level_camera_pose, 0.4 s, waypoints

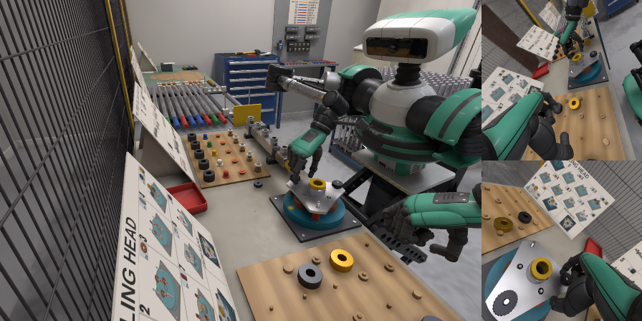R 188 394 624, 0 100 0, -83 -1 -56, 29, tips 15 17 124, 17 78 126, 6 43 74, -10 40 66, -21 39 60. L 303 338 315, 0 100 0, 75 0 -66, 23, tips 16 -20 106, 17 -73 107, 6 -44 74, -10 -40 67, -22 -39 60. Base. Camera 480, 1 48 88, 100 -1 0
R547599406500600500417499444029t500500500i500500500m500500500r500500500l500500500 L576584329500600500575500434023t500500500i500500500m500500500r500500500l500500500 B500500500

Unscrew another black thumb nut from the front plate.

R550599409500600500418500443021t499500500i500488498 L576584329500600500575500434024m500500499
